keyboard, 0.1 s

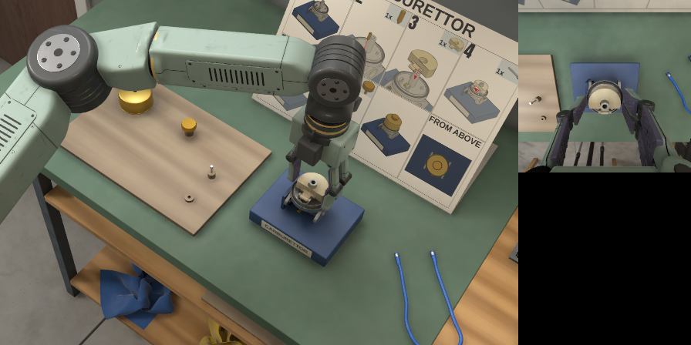R 141 910 664, 0 100 0, 81 0 -59, 60. Base. Camera 1014, 5 80 60, 100 -6 0

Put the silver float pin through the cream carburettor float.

> r3
